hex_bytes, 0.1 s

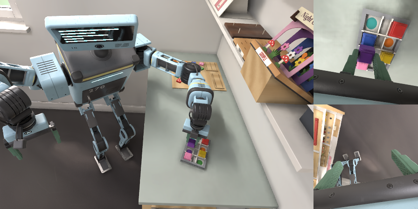R -368 585 373, 0 100 0, -83 0 -56, 110. L 213 777 554, 0 100 0, 93 0 -36, 33. Base. Camera 856, 4 70 72, 100 -5 0

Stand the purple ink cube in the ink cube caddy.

8008008008008008000007C980681480A7F97EFFFF800800800
